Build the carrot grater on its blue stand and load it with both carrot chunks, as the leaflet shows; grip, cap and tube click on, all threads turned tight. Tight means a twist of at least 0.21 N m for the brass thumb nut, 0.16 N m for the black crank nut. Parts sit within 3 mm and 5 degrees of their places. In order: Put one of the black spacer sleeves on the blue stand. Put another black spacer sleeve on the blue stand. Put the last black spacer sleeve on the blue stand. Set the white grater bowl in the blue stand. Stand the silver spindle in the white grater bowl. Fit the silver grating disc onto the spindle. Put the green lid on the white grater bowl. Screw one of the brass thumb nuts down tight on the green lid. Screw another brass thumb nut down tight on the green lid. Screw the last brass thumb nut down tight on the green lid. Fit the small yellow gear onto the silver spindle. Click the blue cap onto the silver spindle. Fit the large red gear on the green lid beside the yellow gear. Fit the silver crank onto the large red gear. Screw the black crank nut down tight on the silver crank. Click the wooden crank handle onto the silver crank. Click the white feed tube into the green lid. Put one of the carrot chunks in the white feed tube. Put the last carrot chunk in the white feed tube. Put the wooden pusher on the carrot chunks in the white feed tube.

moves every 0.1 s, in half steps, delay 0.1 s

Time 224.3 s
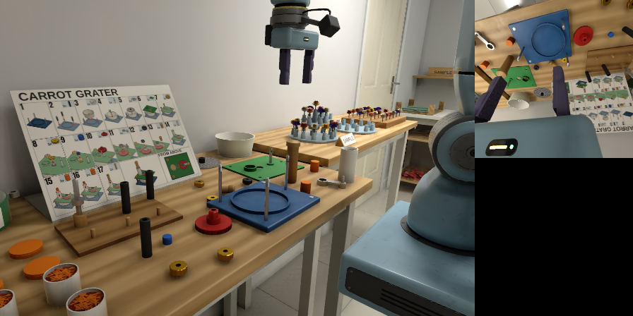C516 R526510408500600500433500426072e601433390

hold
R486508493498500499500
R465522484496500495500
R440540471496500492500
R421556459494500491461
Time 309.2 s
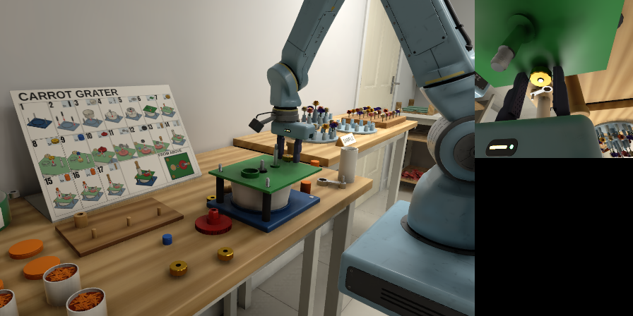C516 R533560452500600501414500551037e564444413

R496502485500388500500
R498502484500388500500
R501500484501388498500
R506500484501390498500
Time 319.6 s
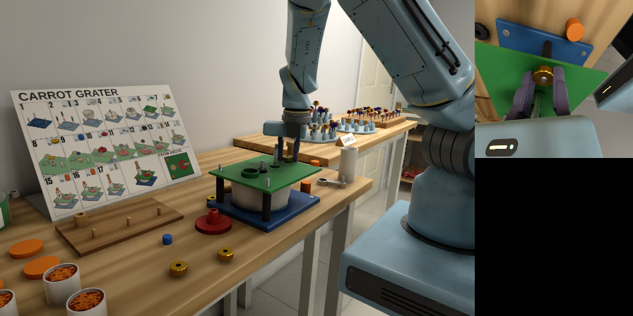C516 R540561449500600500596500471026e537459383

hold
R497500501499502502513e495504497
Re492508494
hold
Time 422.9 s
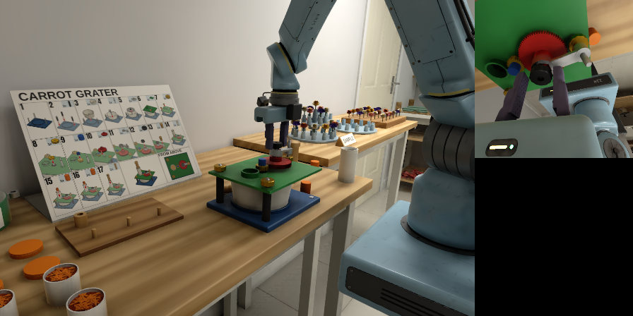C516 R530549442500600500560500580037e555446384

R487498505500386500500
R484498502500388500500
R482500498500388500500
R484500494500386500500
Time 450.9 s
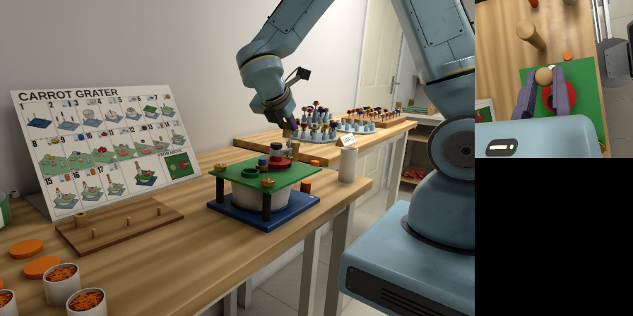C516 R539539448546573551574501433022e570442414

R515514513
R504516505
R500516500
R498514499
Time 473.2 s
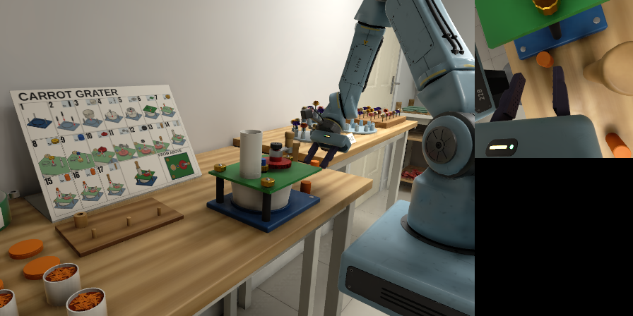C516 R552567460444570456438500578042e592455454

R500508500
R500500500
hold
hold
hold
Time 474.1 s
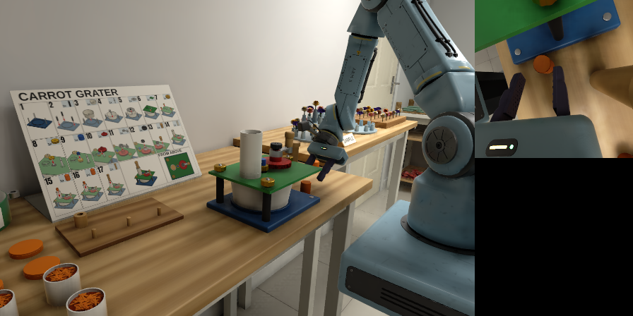C516 R549574455445570455437500578042e589460458

R492512490
R498504496
hold
R500500500500500500482
hold
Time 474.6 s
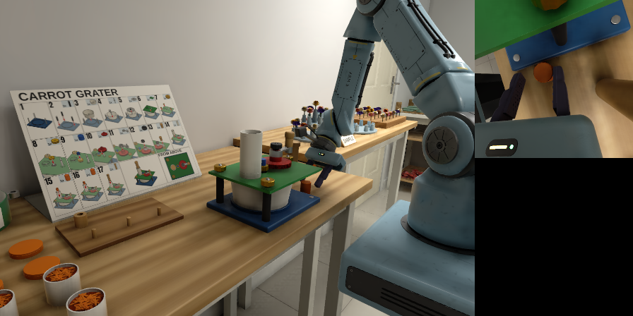C516 R548575454444570455437500578042e588461459

hold
hold
hold
hold
R501470498
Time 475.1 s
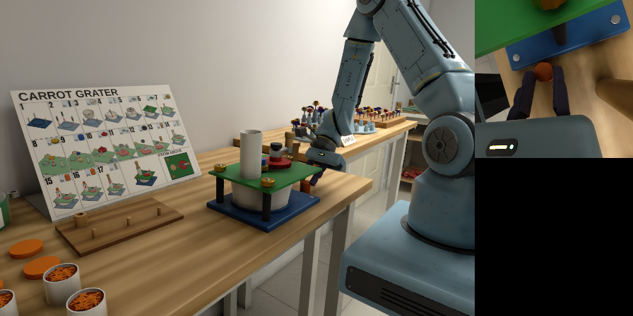C516 R548575454444570455437500578026e588461459

R498436499
R498406496
R495388497
R490376493
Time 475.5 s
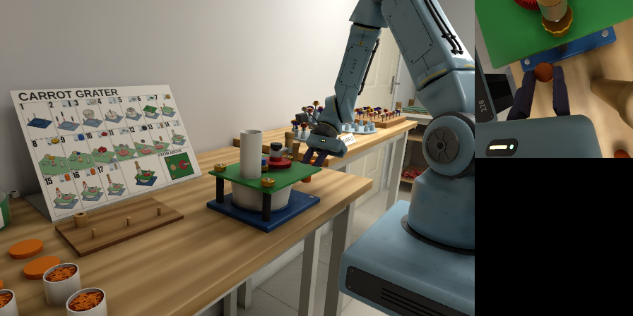C516 R547560454445570455437500578026e591448442

R485376487
R476378482
R467382473
R449392461499500502500
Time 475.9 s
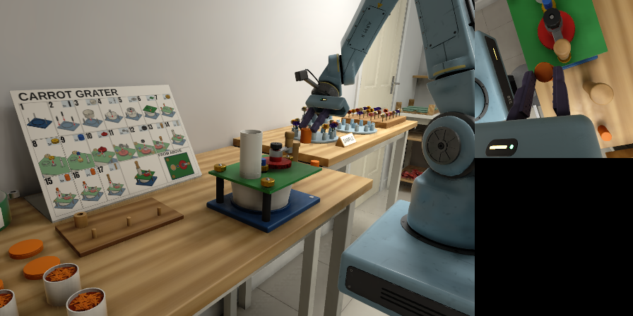C516 R544533450445571456437500578026e595437420

R431412449
R415446436
R408484429
R405514426499502502500
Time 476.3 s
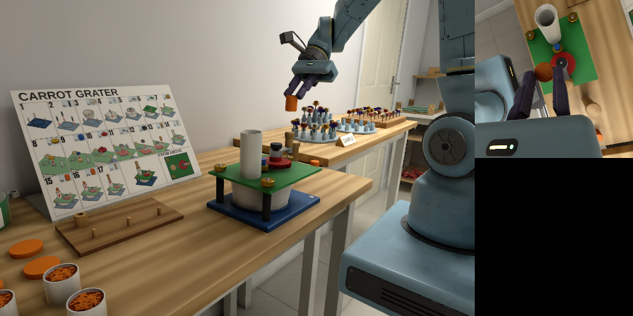C516 R528518439445570455437500578026e595434408

R417534434
R434538448
R456530465
R478516483
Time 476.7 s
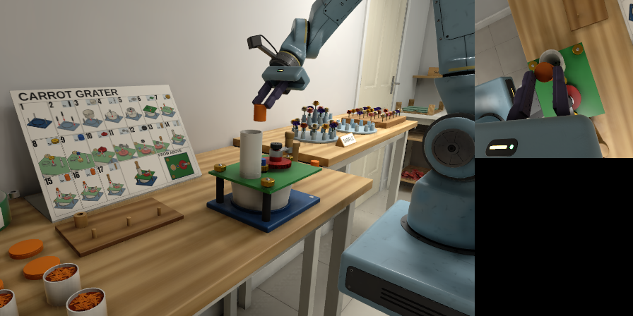C516 R511524425444570455438500578026e589435410

R493506496
hold
hold
R498518503
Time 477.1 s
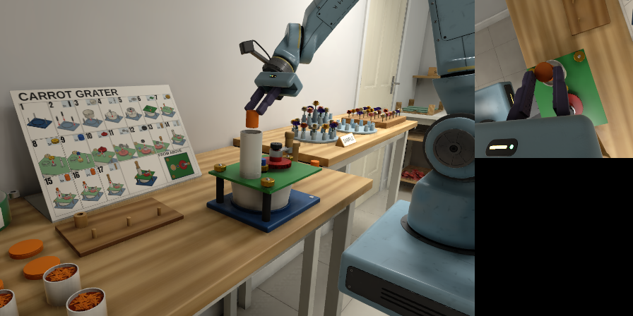C516 R510525424444570456438500578026e588436411

R497534505501500498500
R497540505
R498536503
R499522502e493508522
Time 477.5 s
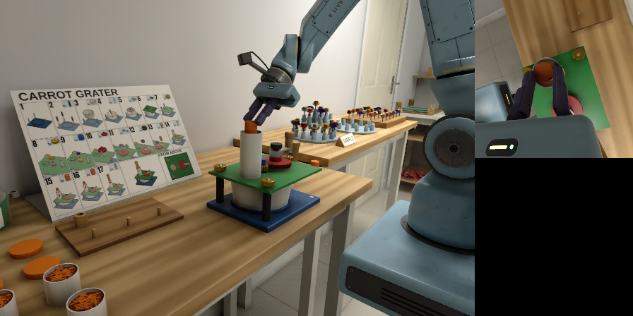C516 R509533425444570456438500578026e584438416

R500508500500500500512
hold
hold
hold
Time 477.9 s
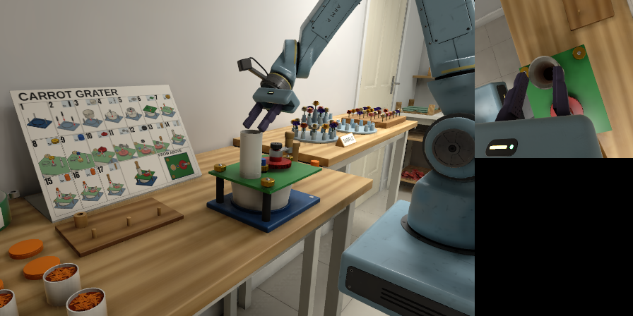C516 R509534425444570456438500578038e584438417

hold
hold
R499500502
hold
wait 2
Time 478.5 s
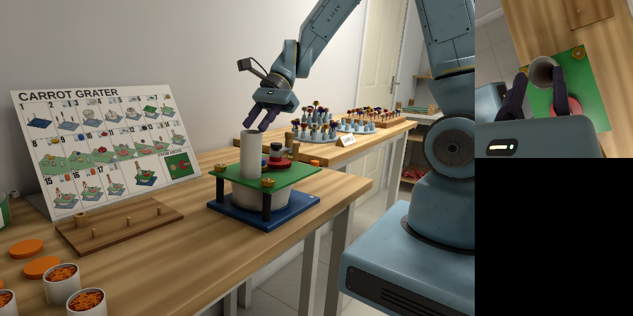C516 R509534425444570456438500579038e584438417

R510488514
R525478531502500497500
R541480557507500490500
R552492576513500485504
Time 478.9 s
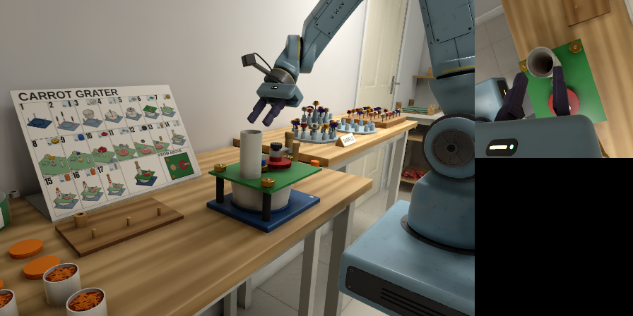C516 R514531432447573458438501579038e587437416

R563506593517500478500
R569514602520498475500
R569522605521498476500
R571530606521500476500
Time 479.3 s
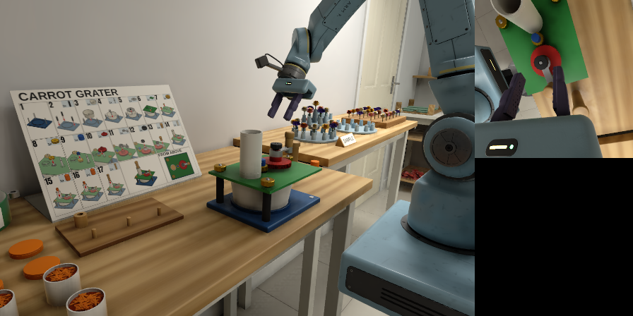C516 R529533454461586468437500578042e588438420

R570538603520500477500
R569544605520500475500
R565550600518500476500
R567558598520500477500
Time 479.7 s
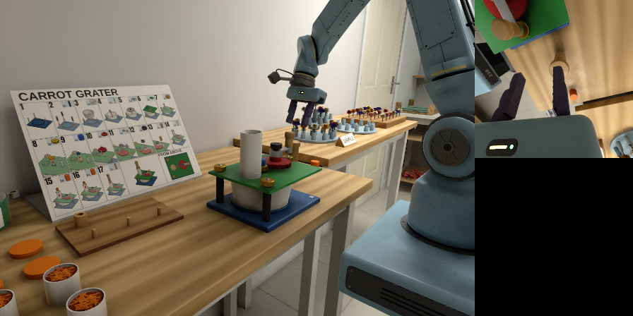C516 R544542476477595481438500578042e586442429

R564564594520500477500
R561568592519500479500
R554572585518500481500
R551572578515500481500
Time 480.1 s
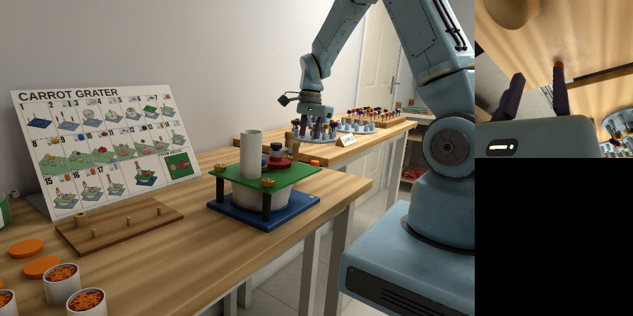C516 R558557495492599494438500578042e581449442

R539562560512500486500e484538549
R526546540508500491500e491528535
R514524519506500494500e493514517
hold
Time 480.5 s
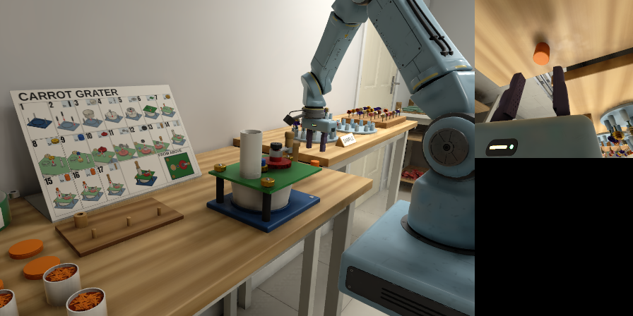C516 R564567504500600500438500578042e579456450

hold
hold
R502526494
R506550487497500501500
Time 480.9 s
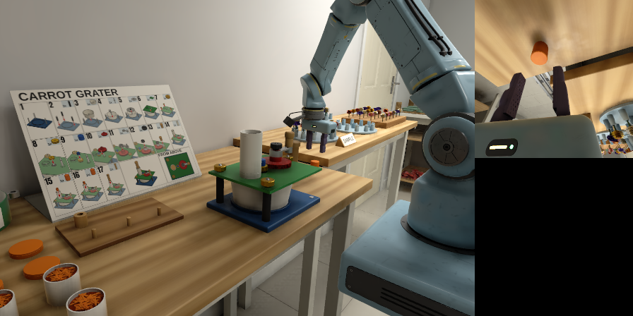C516 R564568504500600501438499578042e578456450

R507554490
R504540493
R502522497
hold
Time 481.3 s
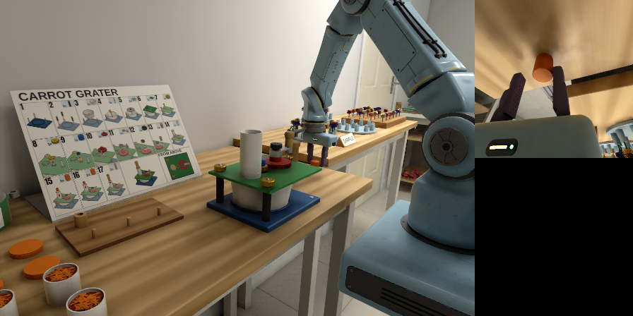C516 R565577502500600499438500578042e577461455

hold
R500500500500498500482
R500500500
hold
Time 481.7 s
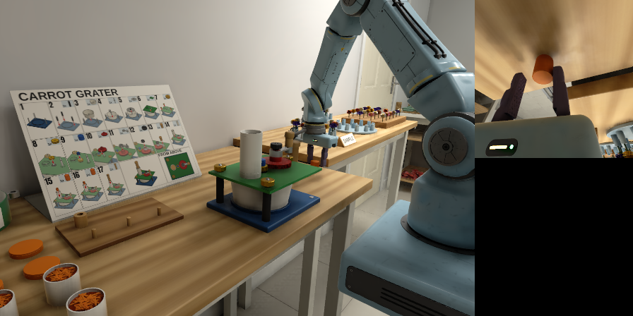C516 R565578502499600499437500578031e577461455

hold
hold
hold
R498472496
R497444493
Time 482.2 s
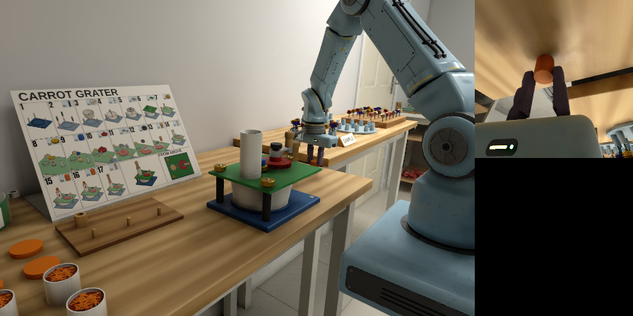C516 R565576502500600499437500578026e577459454

R495432489
R490434486
R479426471
R470418455500502500500
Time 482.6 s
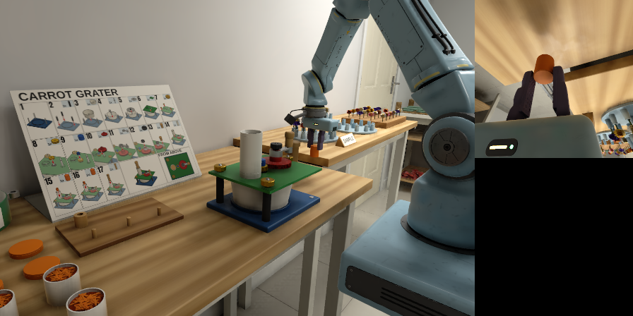C516 R563560498500600499437500578026e579451443

R459416443
R453420434
R447424425
R444432419
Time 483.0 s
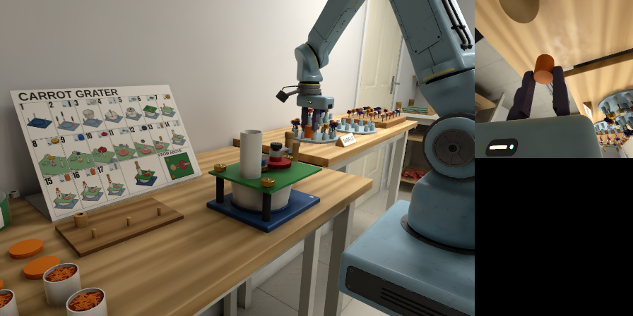C516 R553542484500600500438500578026e581441425

R442442418
R439446415
R438450410
R436458409
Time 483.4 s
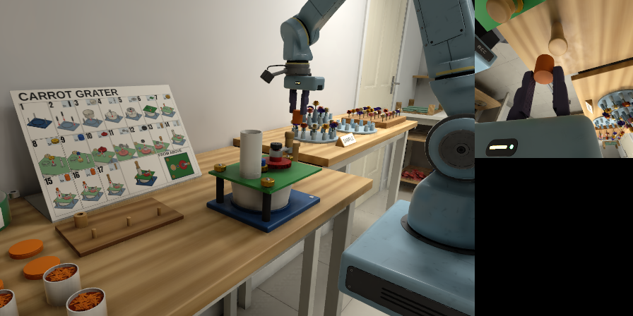C516 R539530466500600500438500578026e584437412

R433464406
R431472405
R434482405
R432490404
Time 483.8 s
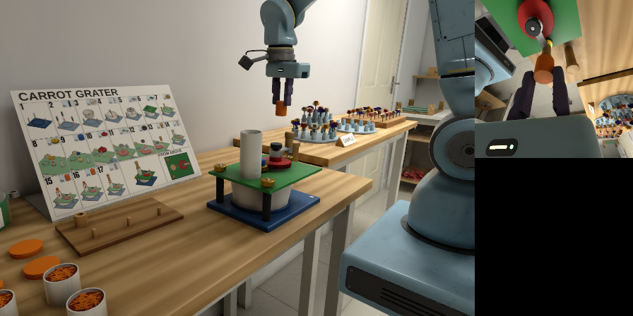C516 R525524445500600500438500578026e584435404

R433502406499500502500
R441514416
R454520433
R468520454
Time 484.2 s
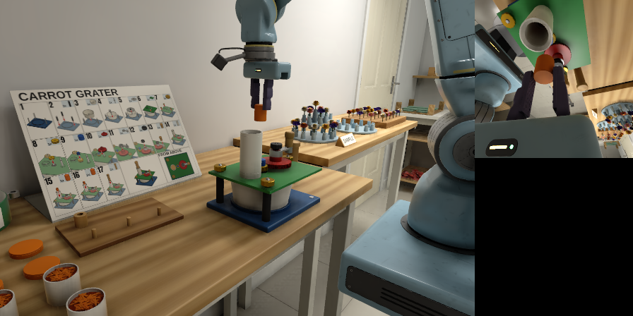C516 R512526427500600499438500578026e579436401

R484512477
R494504494
hold
hold
R498516503504500498500
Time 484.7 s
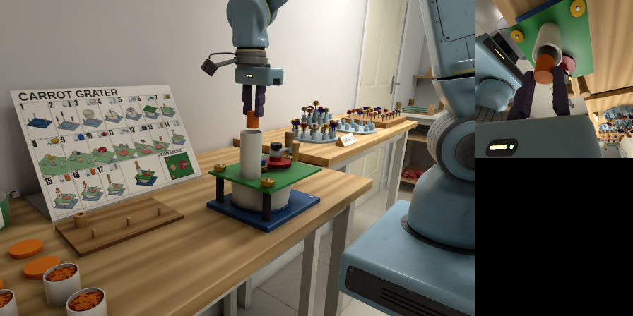C516 R510527424499600499438500578026e577437401

R495530504505500496500
R495538504504500498500
R498532503
R499520502
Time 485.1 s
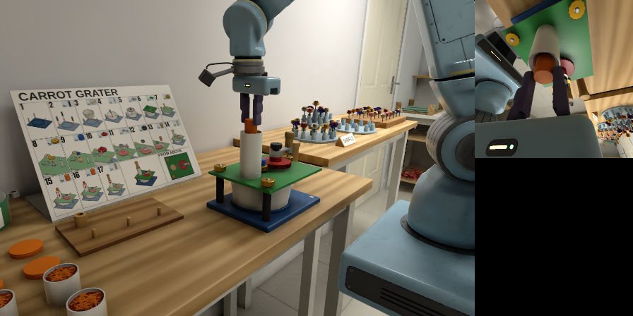C516 R509534425501600502438499578026e573438402

R500508500500500500512
hold
hold
hold
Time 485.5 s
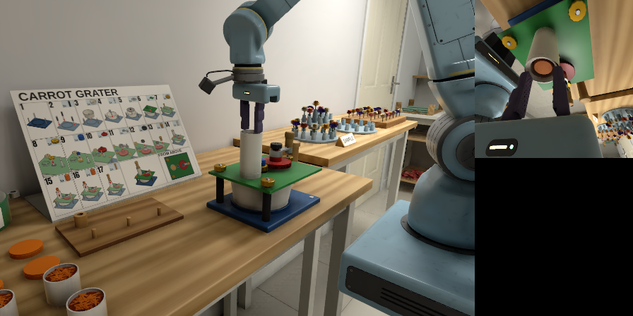C516 R509535425501600502438499578038e572438402

hold
hold
R499500502
hold
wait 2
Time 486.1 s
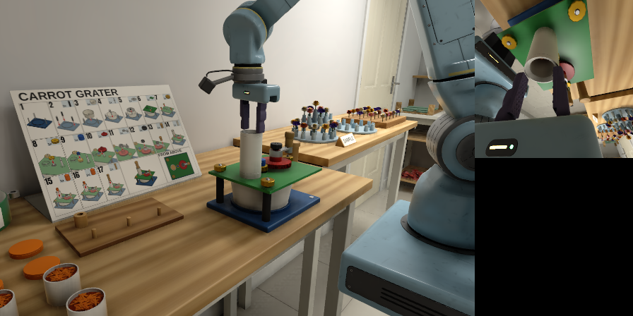C516 R509535425501600502438499578038e572438402

R499484504
R501470513
R518476538498500503500
R536490565495500504517
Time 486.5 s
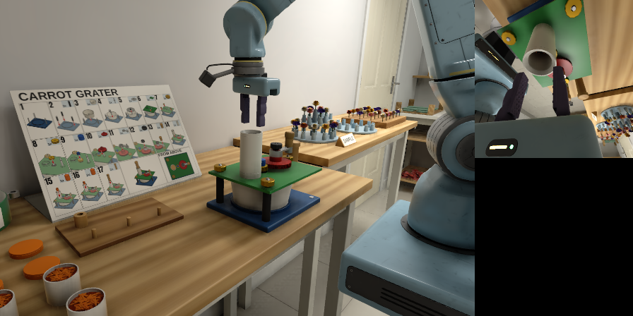C516 R510531429500600501438499578038e575437403

R550502587494500506500
R557510598493500507500
R562514602493500507500
R560518601493500507500e515506549
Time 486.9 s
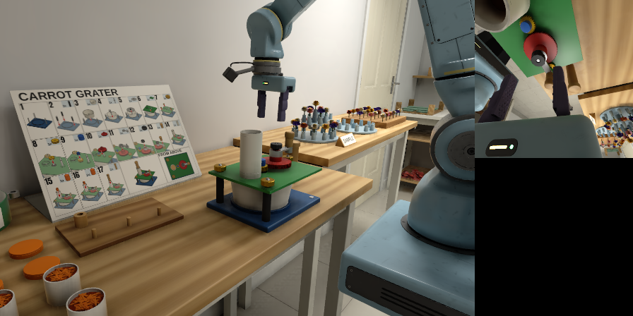C516 R522533449495600496438500578055e579437409

R560524603494500508500
R559530602494500508500
R553540593493500507500
R548548586494500506500
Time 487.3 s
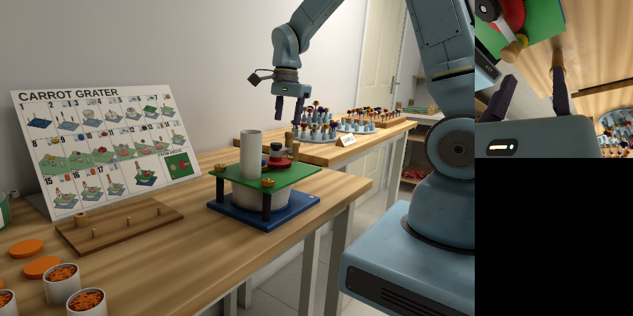C516 R535539471489599491438500578055e580441422

R535548562497500505500
R521540533
R509522516
R502508504500500500500
